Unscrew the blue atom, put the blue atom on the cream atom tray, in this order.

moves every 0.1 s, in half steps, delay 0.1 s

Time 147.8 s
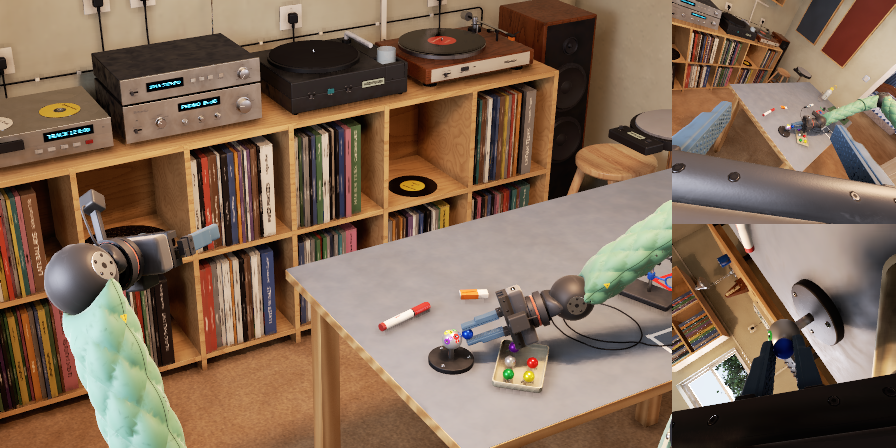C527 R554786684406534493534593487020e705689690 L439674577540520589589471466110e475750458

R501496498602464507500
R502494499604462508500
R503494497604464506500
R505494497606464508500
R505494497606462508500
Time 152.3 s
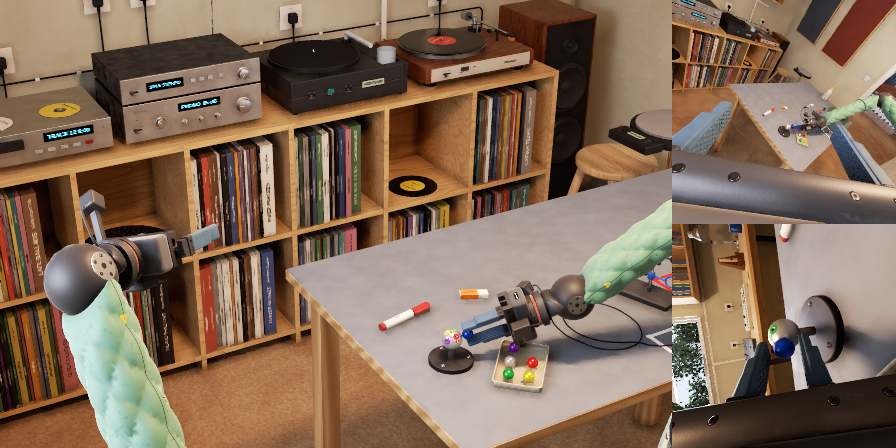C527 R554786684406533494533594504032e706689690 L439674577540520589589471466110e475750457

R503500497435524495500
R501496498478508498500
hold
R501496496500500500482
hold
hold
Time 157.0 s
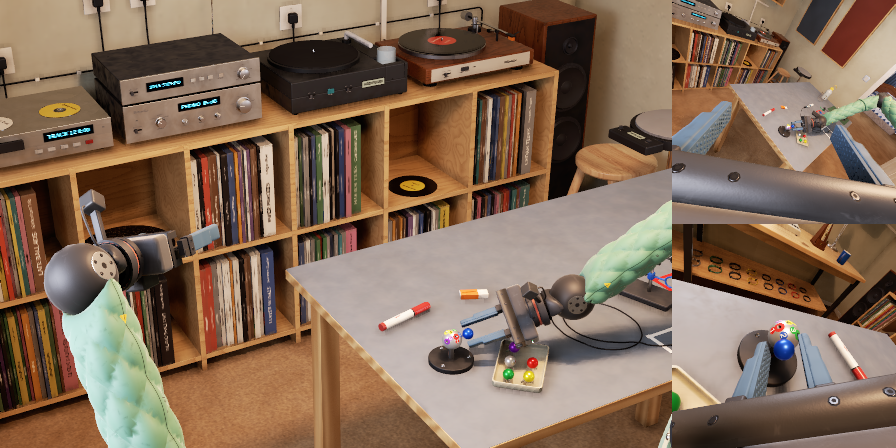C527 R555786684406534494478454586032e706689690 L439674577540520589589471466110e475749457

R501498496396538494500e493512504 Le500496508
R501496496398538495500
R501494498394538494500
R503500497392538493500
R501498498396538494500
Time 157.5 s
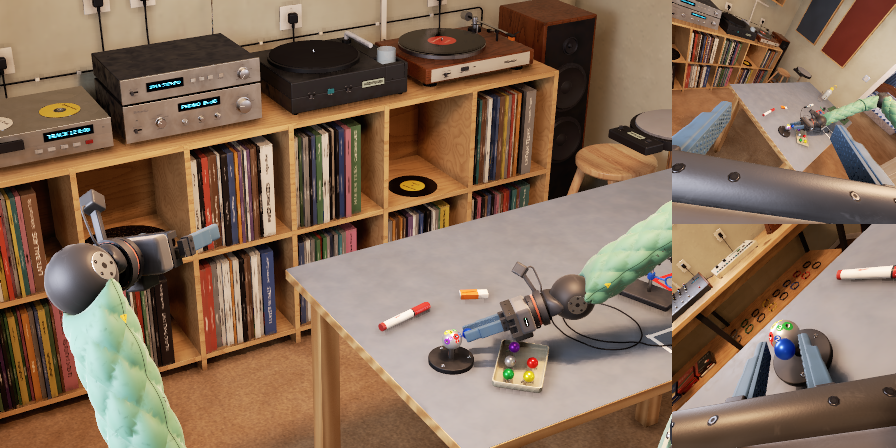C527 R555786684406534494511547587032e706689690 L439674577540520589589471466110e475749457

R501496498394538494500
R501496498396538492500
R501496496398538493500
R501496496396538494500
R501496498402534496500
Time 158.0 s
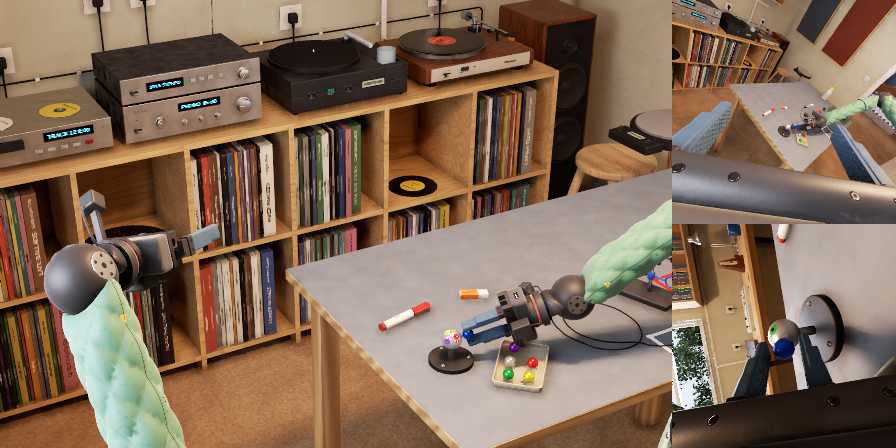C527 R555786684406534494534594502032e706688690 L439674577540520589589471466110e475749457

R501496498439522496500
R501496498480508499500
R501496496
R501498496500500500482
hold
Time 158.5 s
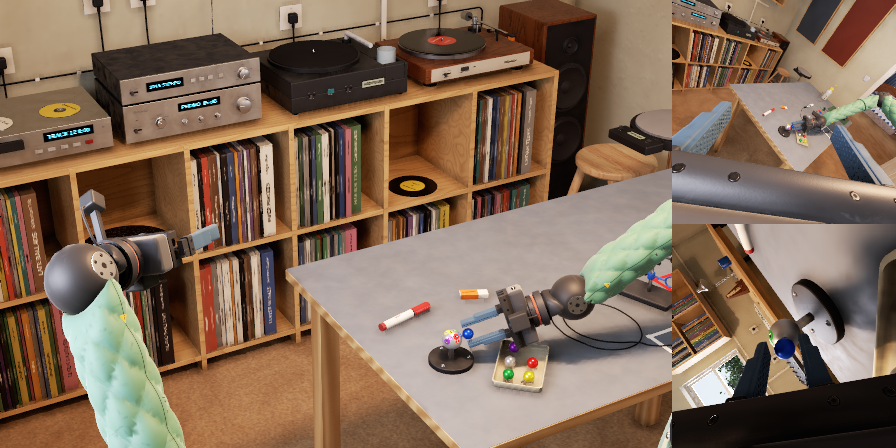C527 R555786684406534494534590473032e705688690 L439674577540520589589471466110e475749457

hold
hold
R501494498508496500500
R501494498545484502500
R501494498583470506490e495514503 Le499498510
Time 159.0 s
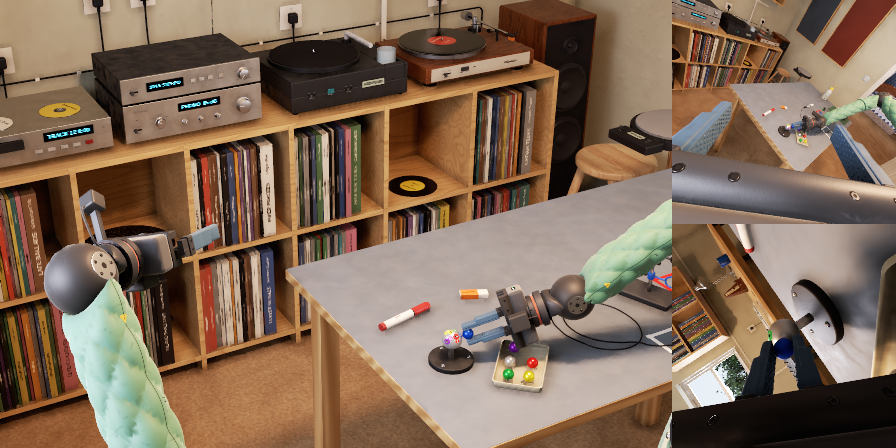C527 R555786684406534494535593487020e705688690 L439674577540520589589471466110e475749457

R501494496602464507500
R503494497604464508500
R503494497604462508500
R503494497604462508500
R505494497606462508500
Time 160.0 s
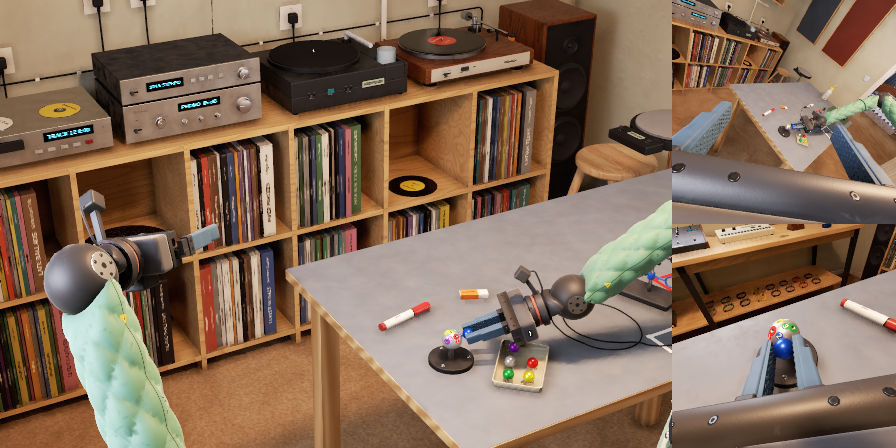C527 R555786684406534494482467593020e706689690 L439674577540520589589471466110e475749457

R505492497604462508500e495510503
R505492497604462508500e493506504
R505492497608462509500e495508503 Le502498509
R505492497604464508500
R505494497606462508500
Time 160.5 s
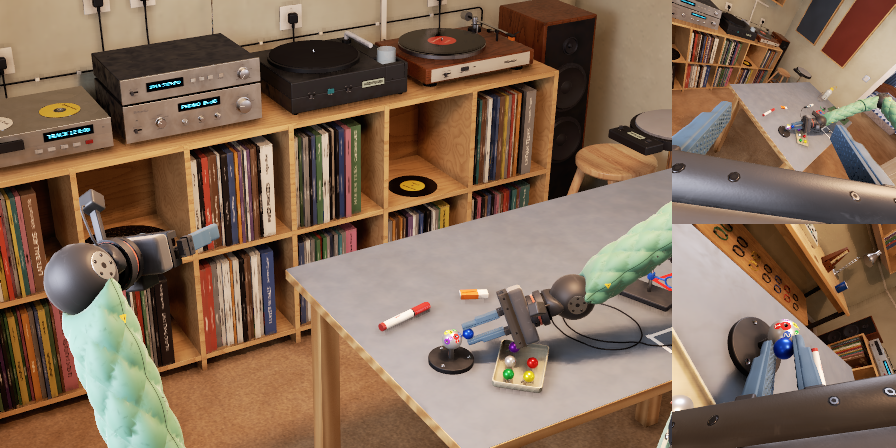C527 R555786684406534494465407514020e707690689 L439674577540520589589471466110e475749457

R505494497604462508500
R505494497604462508500
R505494497598466506500
R505494497563478505500
hold
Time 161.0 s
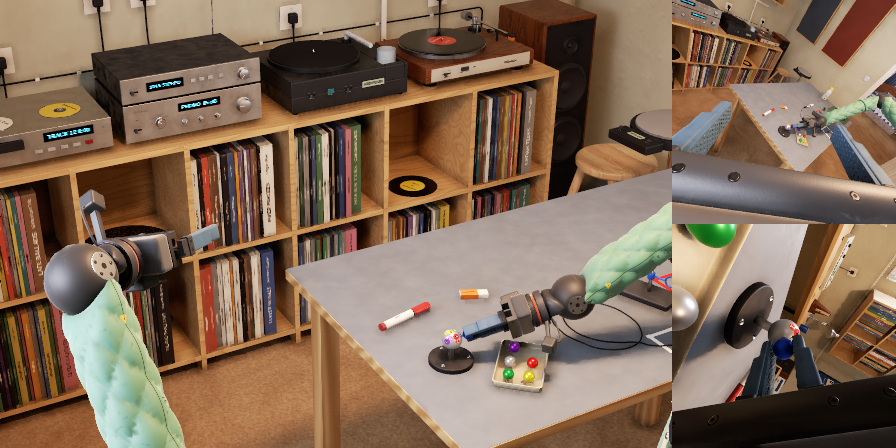C527 R555786684406534494479430432020e707690689 L439674577540520589589471466110e475749457

hold
hold
R503494497500500500512
R501494496494502500500
R501496496457516498500
R501496496416530496500
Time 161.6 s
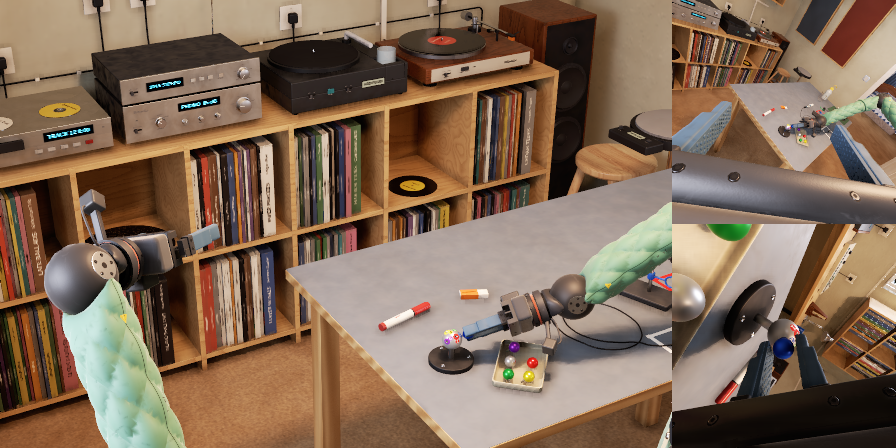C527 R555786684406534494476422442032e707690689 L439674577540520589589471466110e475749457

R499496498400536493500
R501498498394538494500
R501498498394538494500e490508506
R501498496396538494500
R501494496398538495500
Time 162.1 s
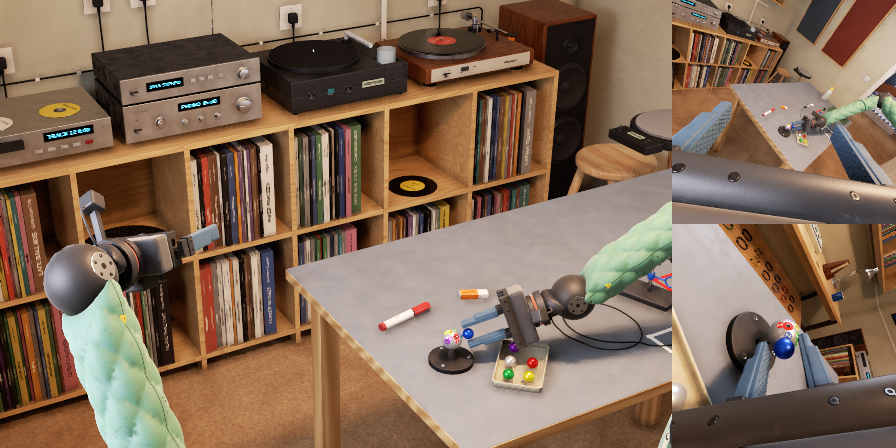C527 R555786684406534494467415540032e707690690 L439674577540520589589471466110e475750457

R501494498398536495500
R501496496396536494500
R501496496396538492500
R501498498396538492500
R501496498394538494500
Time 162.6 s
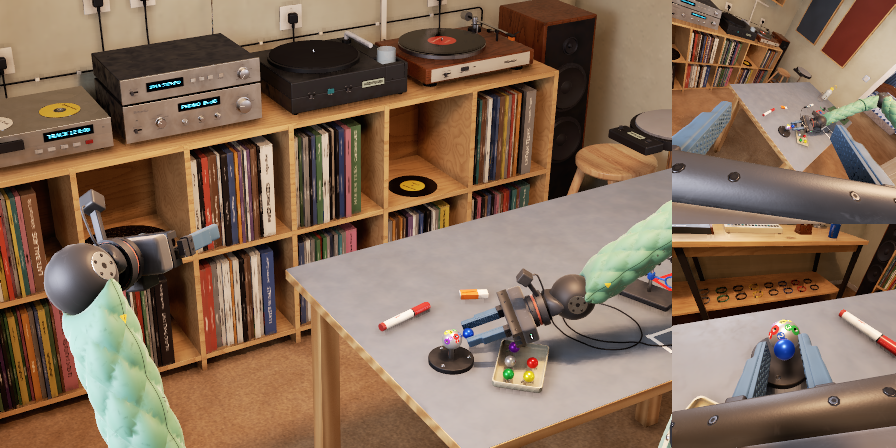C527 R555786684406534494490491599032e706689690 L439674577540520589589471466110e475750457

R501496496396538494500e493512504 Le502498509
R501496496396538494500
R501496498392540493500
R501498498396538492500
R501496498396538494500
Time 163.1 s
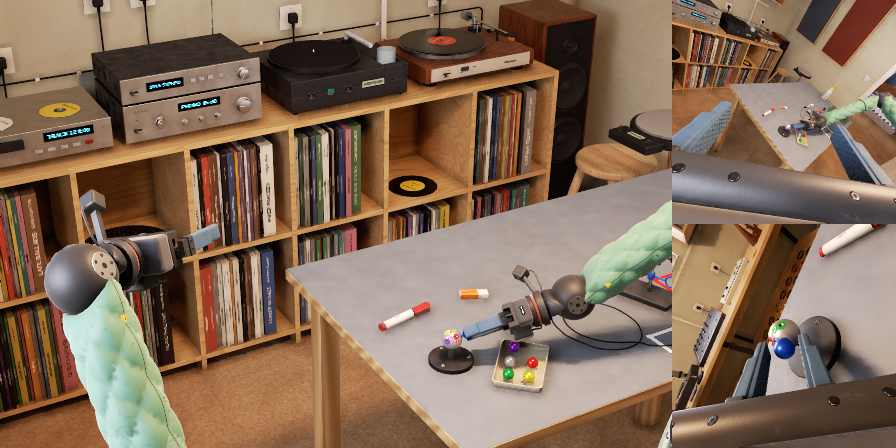C527 R555786684406534494524577560032e706689690 L439674577540520589590471466110e475750457

R501498496398536495500
R501496496396538494500
R501496496402534494500
R501496498439522496500
R501498498480508499500
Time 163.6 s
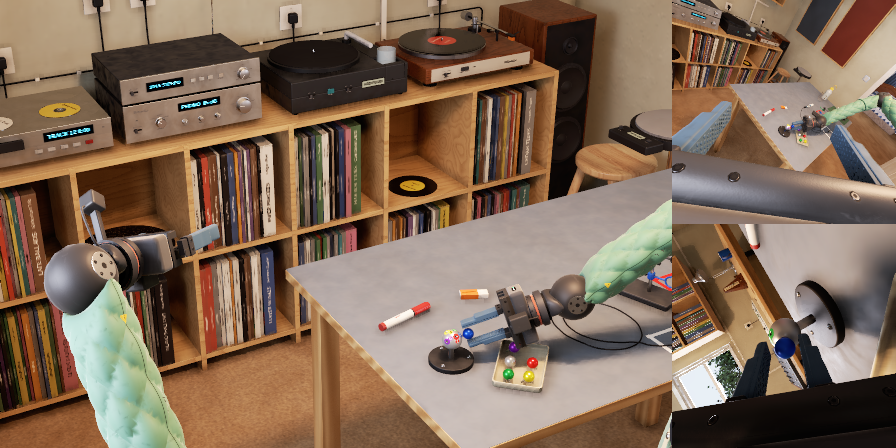C527 R555786684406534494534590475032e706688690 L439674577540520589589471466110e475749457

hold
R501496496500500500482
hold
hold
hold
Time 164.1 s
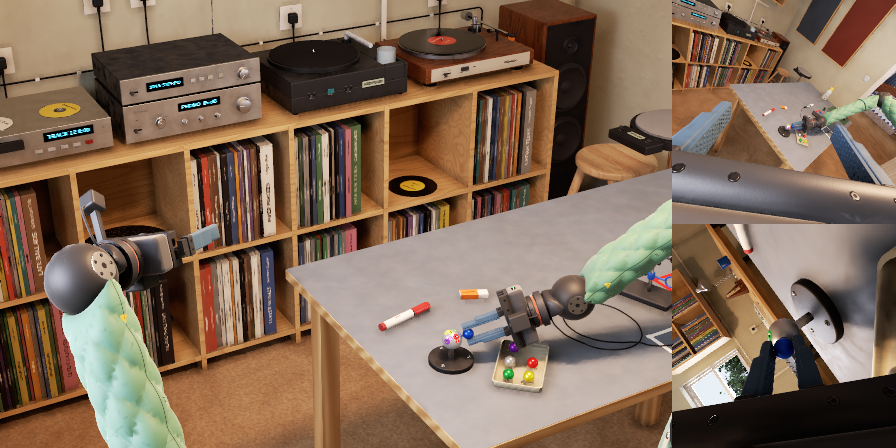C527 R555786684406534494534590473020e706688690 L439674577540520589589471466110e475749457

R501496498508496500500
R501496498545484502500
R501496498583470506490
R502494499600464507500e496512501 Le499498510
R502494499604464508500
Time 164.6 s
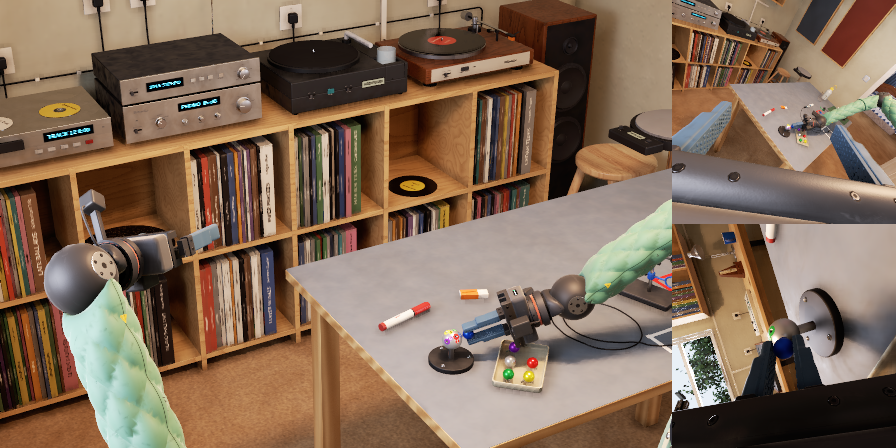C527 R555786684406534493531591527020e706689690 L439674577540520589589471466110e475749457

R502494499606464508500
R502494499604464508500
R505492497604462508500
R505492497606462508500
R505492497604464508500
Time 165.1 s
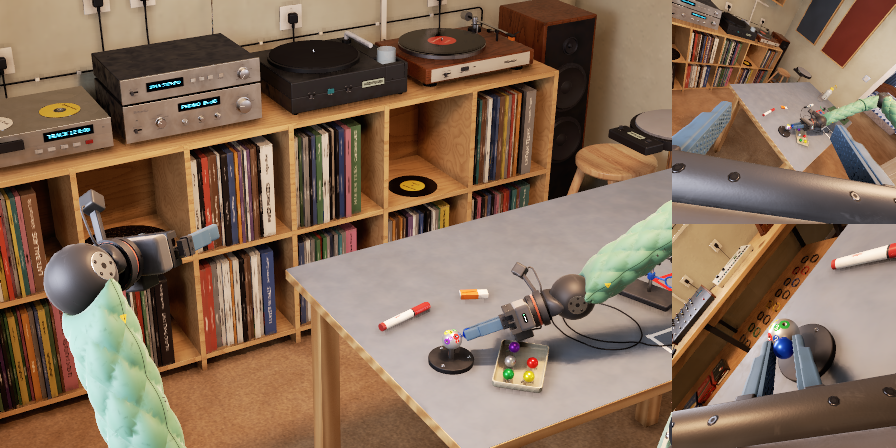C527 R555786684406534493502525597020e706689690 L439674577540520589589471466110e475750457

R505492497604462508500
R505492497606462508500e498510501 Le499498510
R505492497606462508500
R505492497604462508500
R505492497606462508500
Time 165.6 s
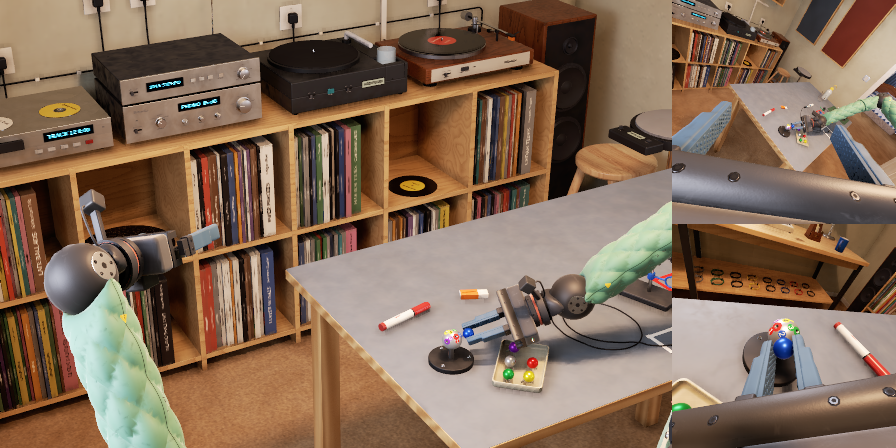C527 R555786684406534494471435570020e707689689 L439674577540520589589471466110e475750457

R505492497606462508500
R505492495604462508500
R505492495606462508500
R505492495604462508500
R505494495606462508500e498510501 Le499498512
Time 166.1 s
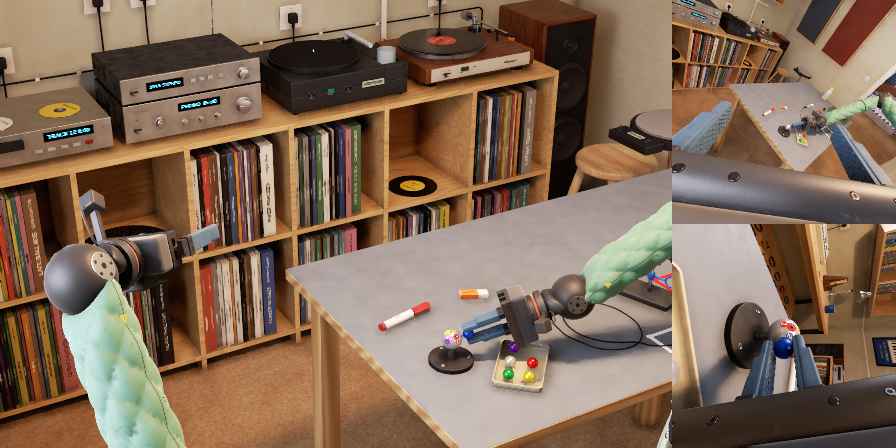C527 R555786684406534494469409474020e707689689 L439674577540520589589471466110e475750457

R505494495600464507500
R505494495561478504500
hold
hold
hold
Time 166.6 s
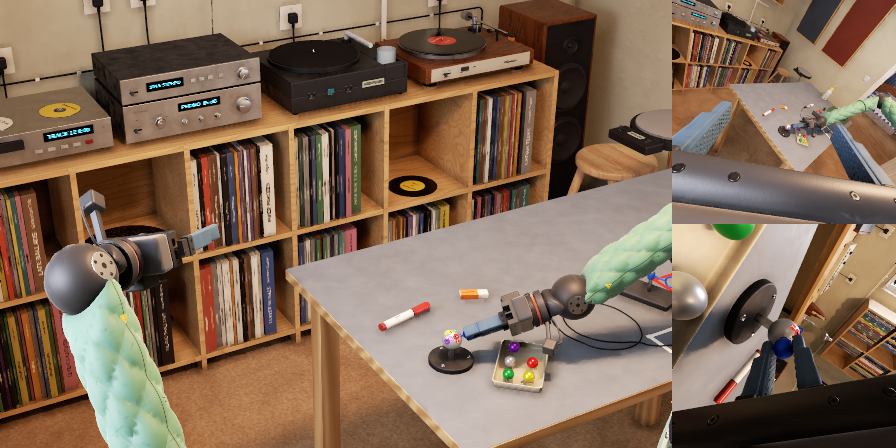C527 R555786684406534494480431431020e708690689 L439674577540520589589471466110e475750457

R503494497500500500512
R501496496492502500500
R501496496455516498500
R501498496418530496500
R499496498398536493500
R499498498394538494500
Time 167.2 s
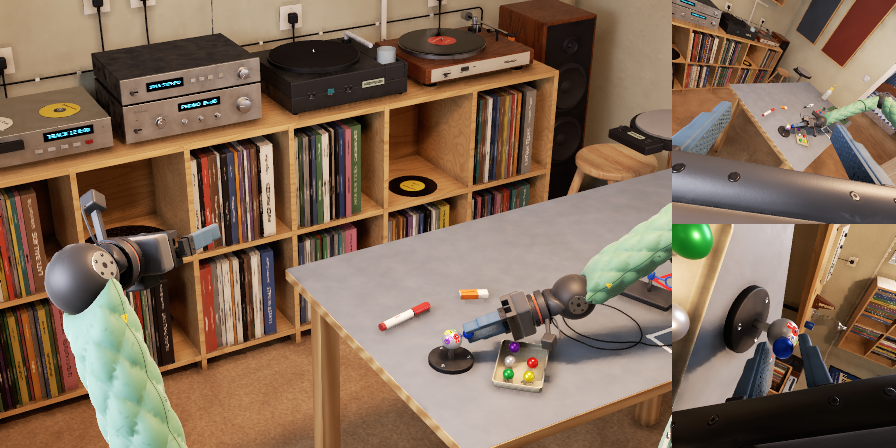C527 R555786684406534494470410468032e707690689 L439674577540520589589471466110e475750457

R501496498396538494500
R501496496398536495500
R501496496398536495500
R501496496396538492500
R501496498394538492500e492508506
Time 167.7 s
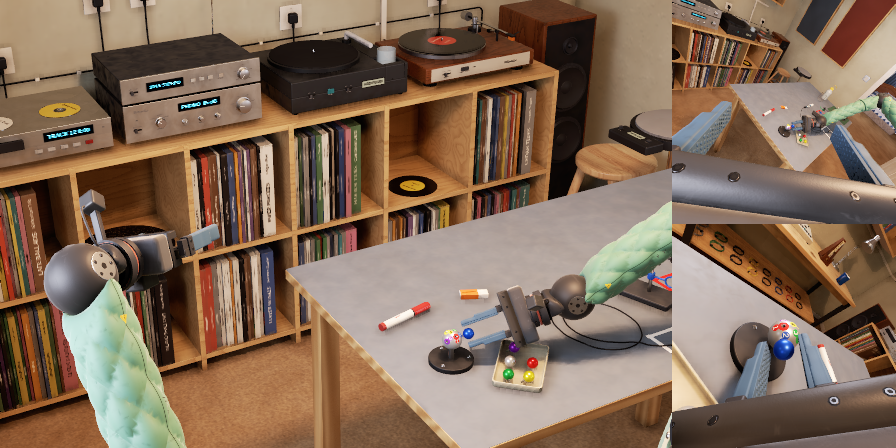C527 R555786684406533493471430565032e706689690 L439674577540520589589471466110e475750457

R501496498394538494500
R501496498398538495500
R501496496396538494500
R501496496398538495500
R501496498398538495500
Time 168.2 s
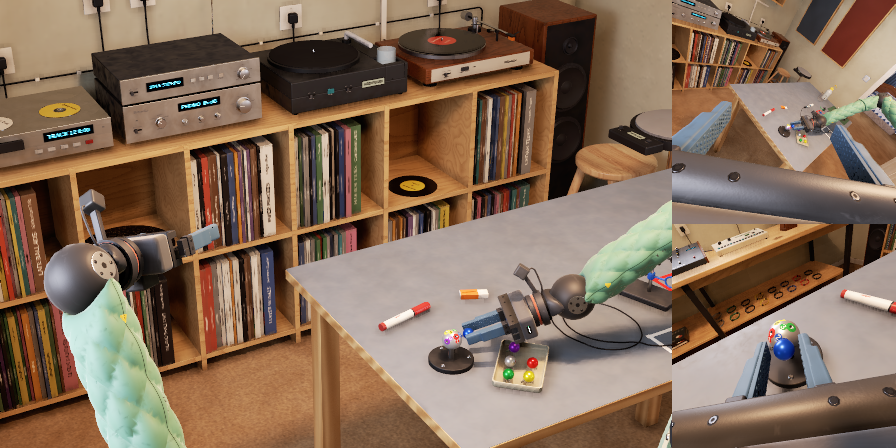C527 R555786684406534494500520598032e706689690 L439674577540520589589471466110e475750458

R503498497394538494500
R501496498396536494500
R501496496394536492500e493510502 Le502498509
R501496496398536493500
R501496498394540494500
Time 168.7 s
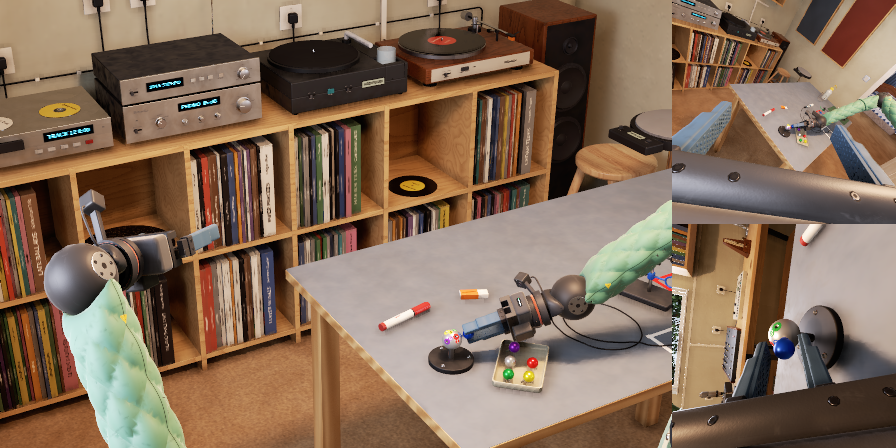C527 R555786684406534493529589535032e706689690 L439674577540520589589471466110e475750458

R503500497400536493500
R501496498439522496500
hold
hold
R501496496500500500482
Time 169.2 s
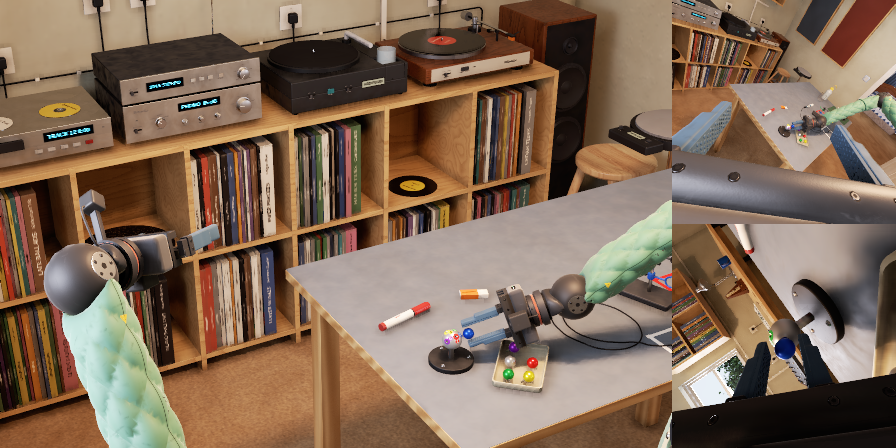C527 R555786684406534494534590473032e706688690 L439674577540520589589471466110e475750458

hold
hold
hold
hold
hold
R501494498508498502500
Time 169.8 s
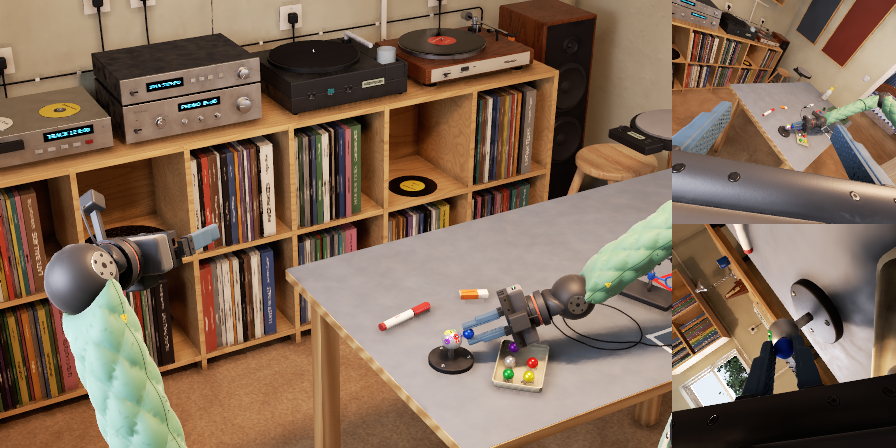C527 R555786684406534494534590473020e706688690 L439674577540520589589471466110e475750458

R501494498545484504490
R501494498583470506500
R501494498602464507500
R502494499604464508500
R502494499604464508500
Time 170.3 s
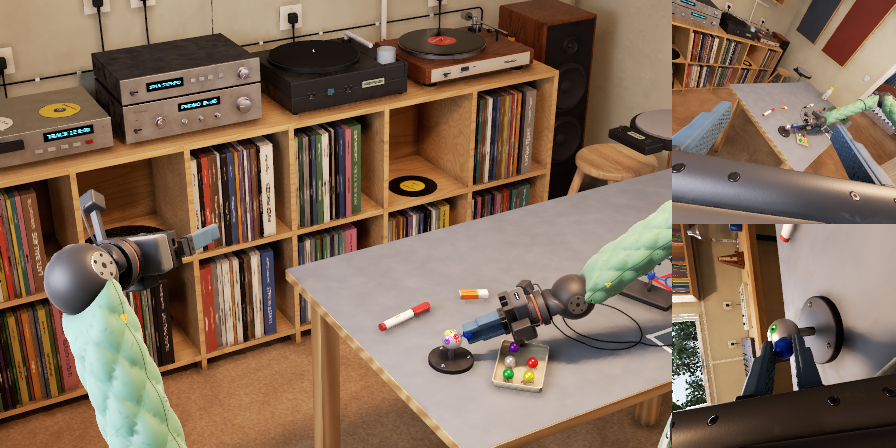C527 R555786684406534494528584546020e706688690 L439674577540520589589471466110e475750458

R502492499606462508500e495510503
R503492497606462508500e498512501 Le497496503
R505492497606462508500e497508503
R505492497606462508500e493504504
R505492497606462508500e493506504
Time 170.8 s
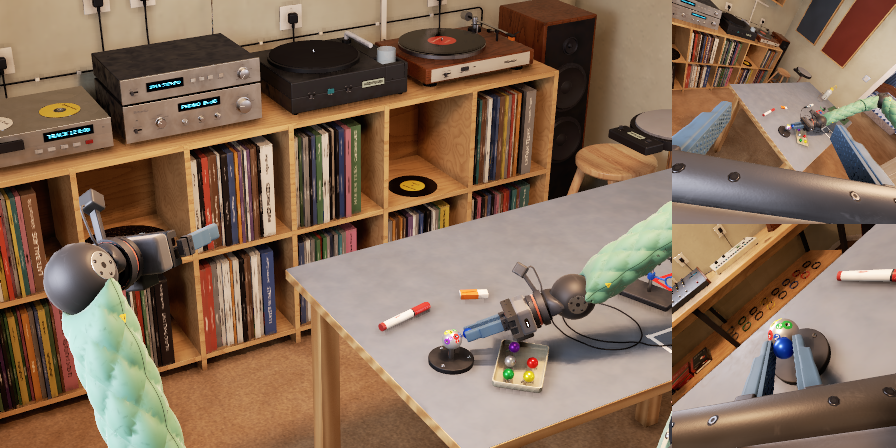C527 R555786684406534494495506600020e707689689 L439674577540520589589471466110e475749457

R505492497604462508500e495506505
R505492497604462508500e495506505
R505492497606462508500e495506505
R505492497604462508500e495506505
R505492497606462508500e495506505
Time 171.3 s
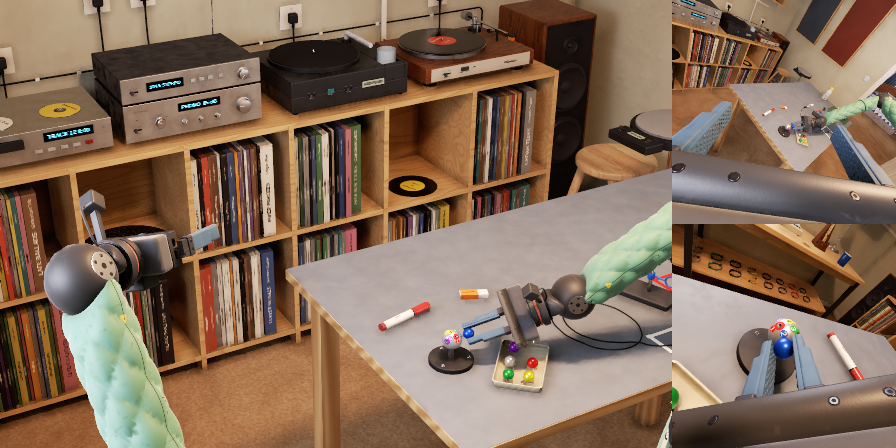C527 R555786684406534493468422553020e707690689 L439674577540520589589471466110e475749457

R505492497604462508500e495508503 Le501500511
R505492497606462508500
R505492497606462508500
R505492497606462508500
R505494497597466508500
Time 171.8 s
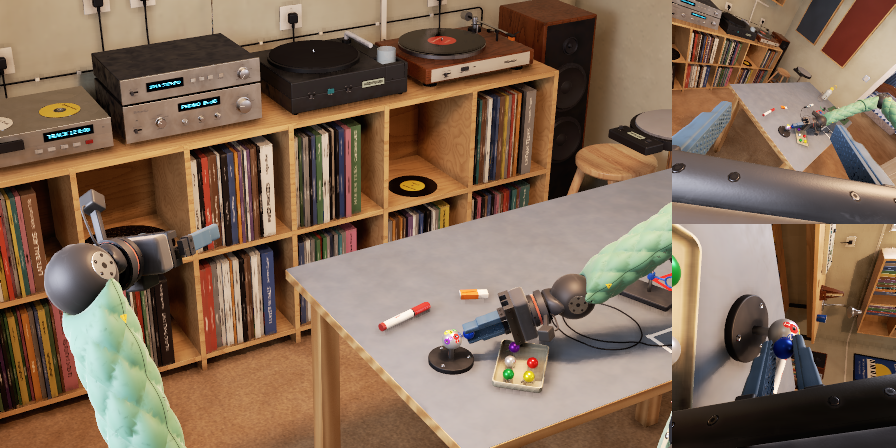C527 R555786684406534493473416454020e708690689 L439674577540520589589471466110e475750457

R505494497561478504500
hold
hold
hold
R503494497499500502512
R501494496494504500500
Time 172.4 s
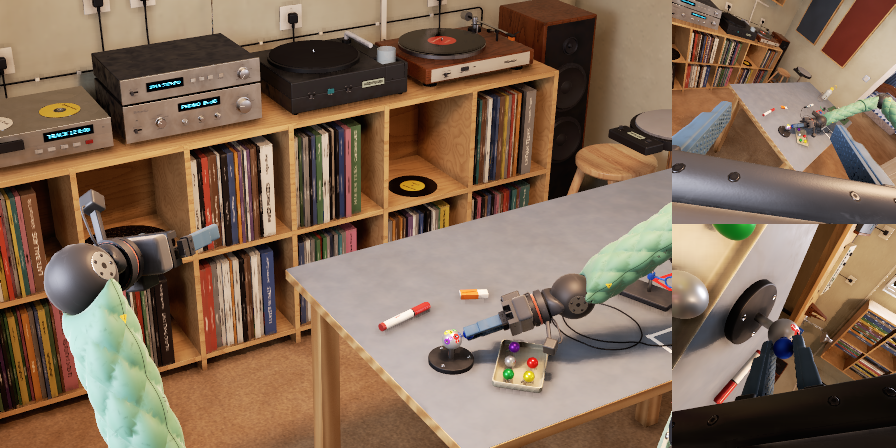C527 R555786684406534493480431430020e708690689 L439674577540520589589471466110e475750457

R501494496457516498500
R501496496416530496500
R499498496398536493500
R499498498398538495500
R501496498398538495500
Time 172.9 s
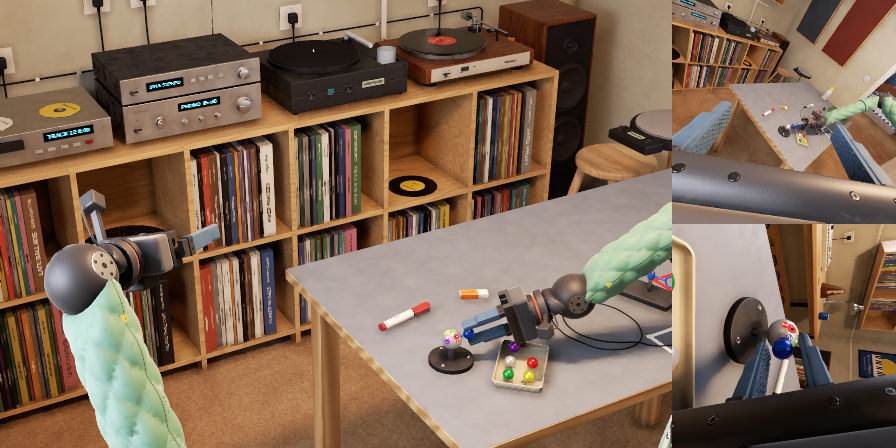C527 R555786684406534494466406499032e707690689 L439674577540520589589471466110e475750457

R501496496396536494500e493510504 Le500498508
R501496496394538494500
R501496498398538493500
R503498497396538494500
R501496498394538494500
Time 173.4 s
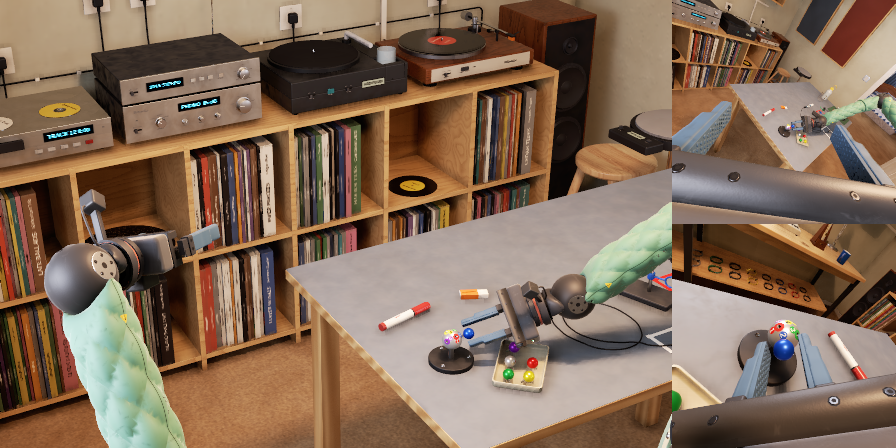C527 R555786684406534494478454586032e707690689 L439674577540520589590471466110e475749457

R501496498398536495500
R501496498396538494500
R501496496394538494500
R501496496398536493500
R501496498398538493500
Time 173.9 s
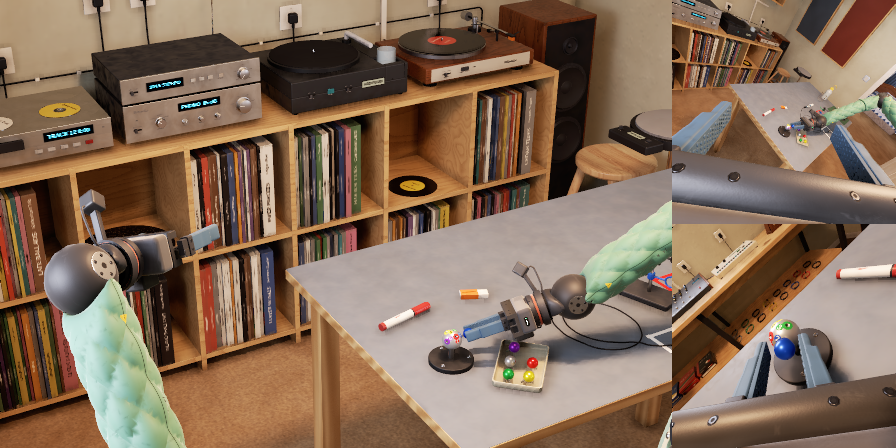C527 R555786684406534493511548587032e706689690 L439674577540520589589471466110e475749457

R501498498396538494500
R501496498396538494500e493510504
R501496496398536493500
R501494496398536495500
R501496496402536494500
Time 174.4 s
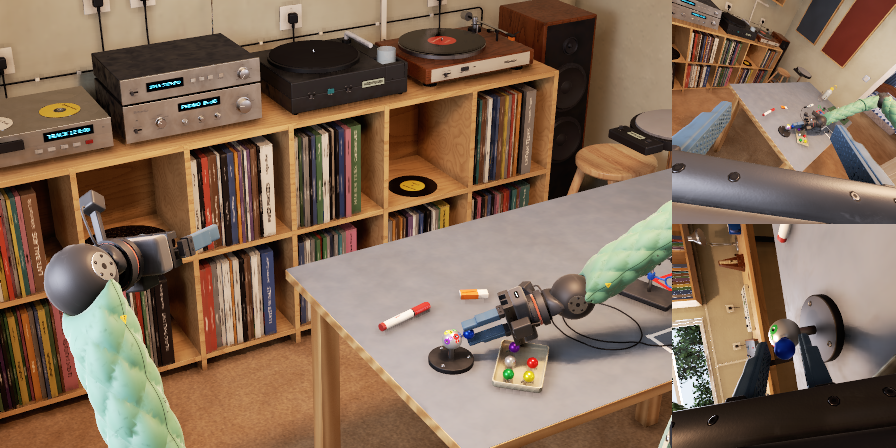C527 R555786684406533493533594502032e706689690 L439674577540520589589471466110e475750457

R501498496441522496500
R501496498480508499500
hold
R501496498500500500482
hold
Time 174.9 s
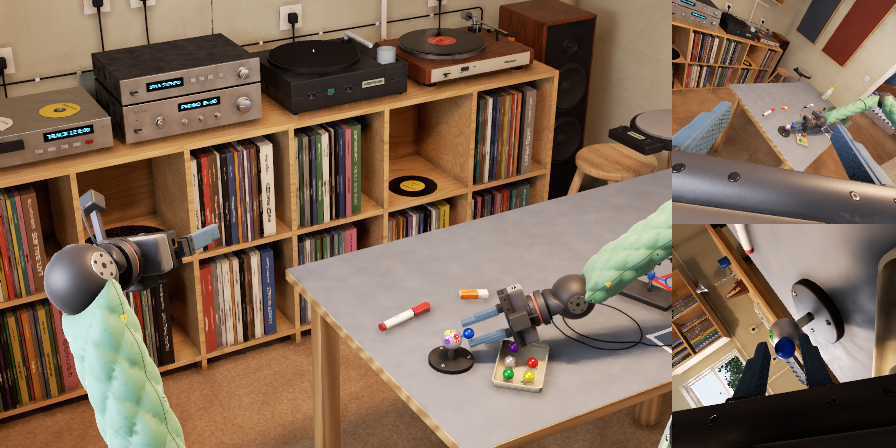C527 R555786684406534494534590473032e706688690 L439674577540520589589471466110e475750457

hold
hold
R501494498508496500500
R501494498545484504500
R501494498583470506500
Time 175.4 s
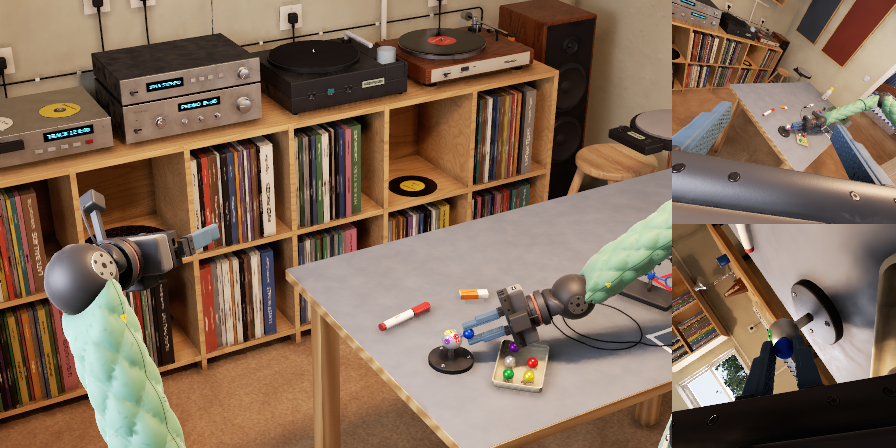C527 R555786684406534493534593488020e706688690 L439674577540520589589471466110e475750457

R501494498602464507490
R503494497604464508500
R503492497604464508500e498512501 Le502498509
R503492497604462508500
R505492497609460509500
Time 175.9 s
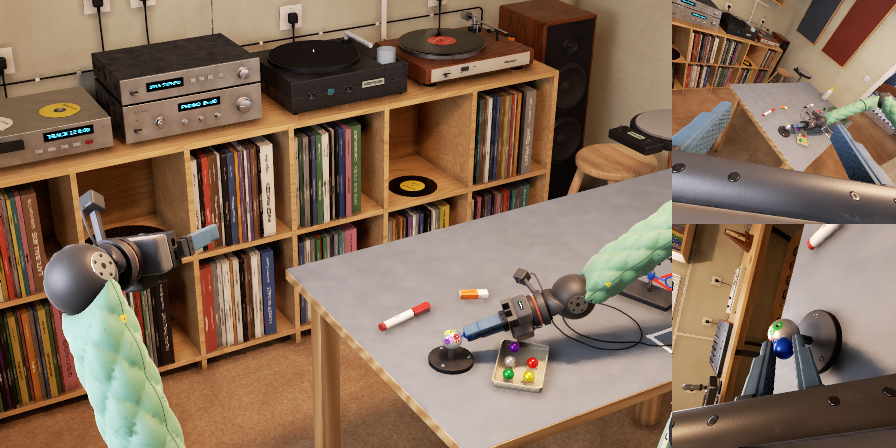C527 R555786684406535493517561578020e707689689 L439674577540520589589471466110e475750457

R505492497608462509500
R505492497606462508500
R505492497604462508500
R505492497606462508500
R505492497604462508500
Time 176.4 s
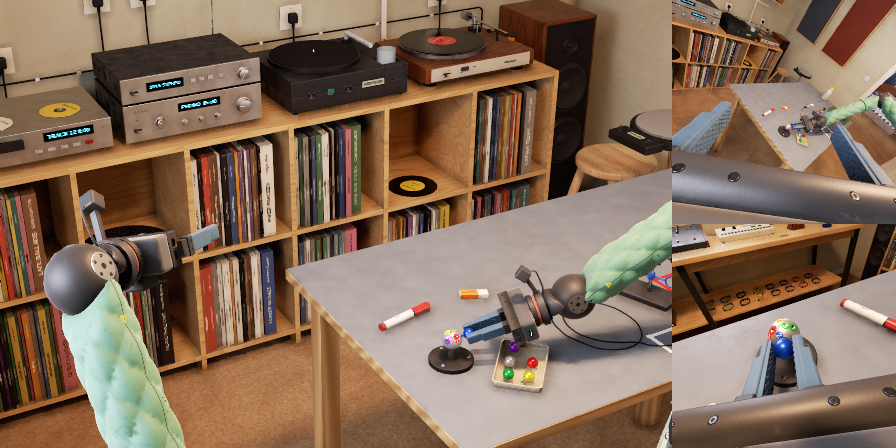C527 R555786684406534494482468593020e707689689 L439674577540520589589471466110e475750457

R505492497606462508500e496510501 Le499496510
R505492497604462508500e498512501
R505492497604462508500
R505492497604462508500
R505492497608462509500
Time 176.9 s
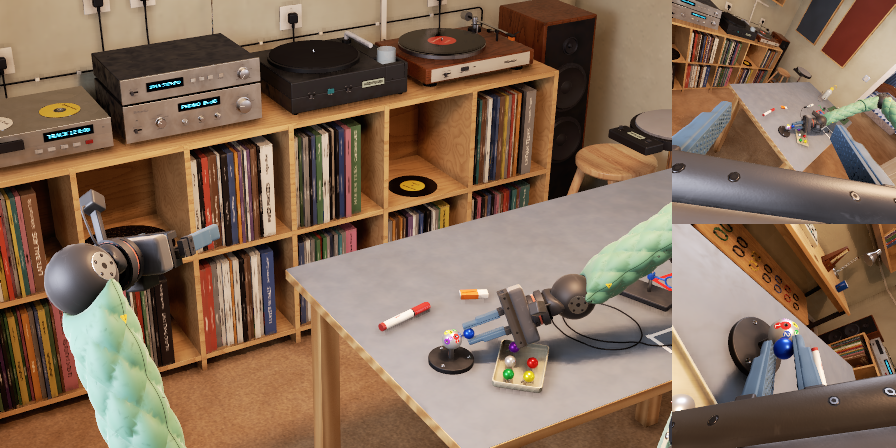C527 R555786684406534493465407514020e708690689 L439674577540520589589471466110e475750457

R505492497604462508500
R505492497606462508500
R505492497597466508500
R505492497563478505500
hold
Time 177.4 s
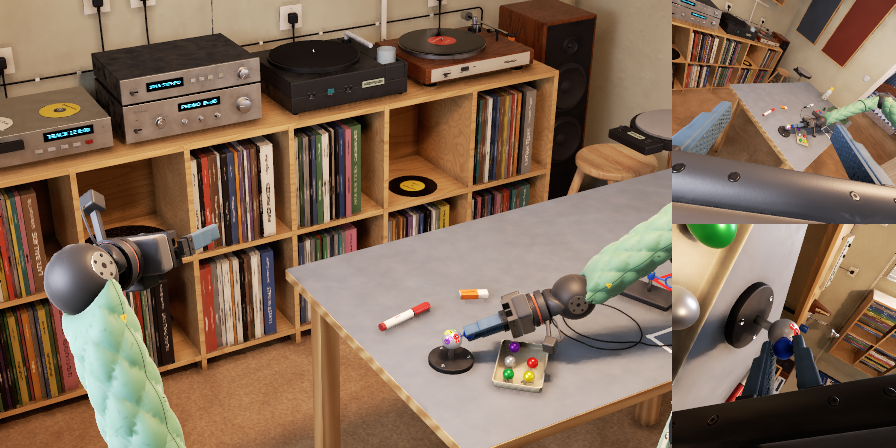C527 R555786684406534494479430432020e708690689 L439674577540520589589471466110e475750457

hold
hold
R503494497499500502512
R501494496494502500500
R501494496457516498500
R501496496416530496500
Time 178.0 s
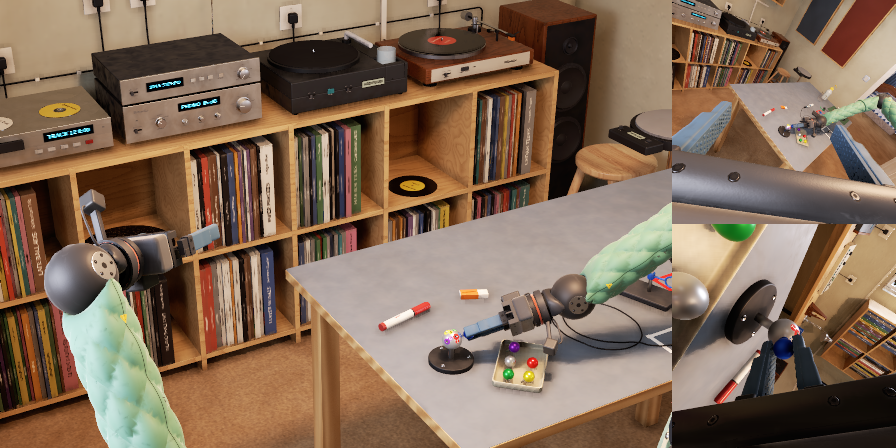C527 R555785684406534494478427435032e708690689 L439674577540520589589471466110e475750457

R499498498398536495500e488510505 Le500498508
R499498498396538494500
R501496498398538493500
R503498497394538492500
R501496496398536495500
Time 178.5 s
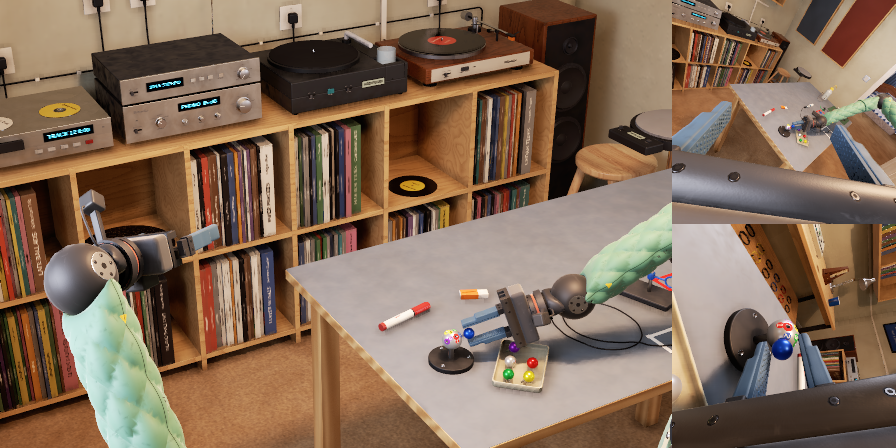C527 R555786684406534494466411530032e708690689 L439674577540520589589471466110e475750457

R501496496396538494500
R501498498396538494500
R501496498396538494500
R501496496396538494500
R501494498396538494500
